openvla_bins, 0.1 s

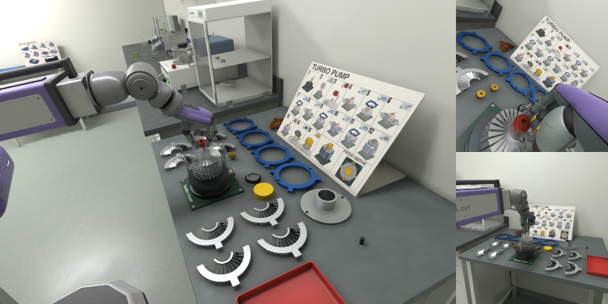R -71 -27 698, 11 84 53, 92 -29 27, 16, tips 15 32 122, 24 67 123, 6 58 122, -8 30 71, -17 31 63. Base. Camera 516, -11 -84 -54

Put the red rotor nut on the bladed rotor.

129 128 127 128 128 128 2 128 128 128 128 128 128 128 128 128 128 128 128 128 128 128 128 128 128
